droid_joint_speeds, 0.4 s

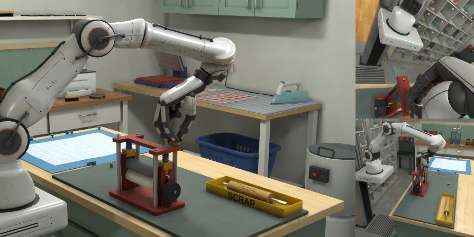R joints 16 38 65 -44 145 145, 571 -118 244, -1 1 -100, -79 61 1, 0, tips 14 58 173, 32 70 174, 9 88 178, -14 61 80, -31 59 73. Torso joints 578. Base. Camera -562 -1324 660, 67 71 -21, 73 -68 1

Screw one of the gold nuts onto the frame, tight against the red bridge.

[0.00, 0.00, 0.00, -0.03, 0.05, -0.05, 0.97, -0.001, -0.033, 0.012, 0.003, 0.014, 0.006, 0.000, 0.016, 0.008, 0.000, -0.006, 0.014, 0.002, -0.005, 0.012, 0.000, 0.000, 0.000, -0.002]
